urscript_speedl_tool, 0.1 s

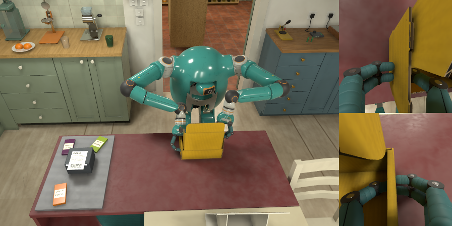R 64 1092 972, 1 70 -71, -100 -2 -3, 4, tips 0 -14 129, 12 6 130, -12 7 130. L 276 1032 1022, -18 94 -30, -98 -19 0, 4, tips 0 11 129, 12 -10 130, -12 -10 131. Base. Camera 1113, 0 64 76, 100 0 0

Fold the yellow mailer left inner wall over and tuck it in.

speedl(in_tool([0.000, 0.000, 0.000, 0.00, 0.00, 0.00]), a=5) # right
rq_move(255) # right
set_thumb([0.000, 0.000, 0.000]) # right
set_index([0.000, 0.000, 0.000]) # right
set_middle([0.000, 0.000, 0.000]) # right
speedl(in_tool([0.001, 0.009, 0.015, -0.34, -0.02, -0.04]), a=5) # left
rq_move(203) # left
set_thumb([0.000, 0.092, 0.019]) # left
set_index([0.000, -0.092, 0.009]) # left
set_middle([0.000, -0.100, -0.001]) # left
set_base([0.000, 0.000, 0.00])
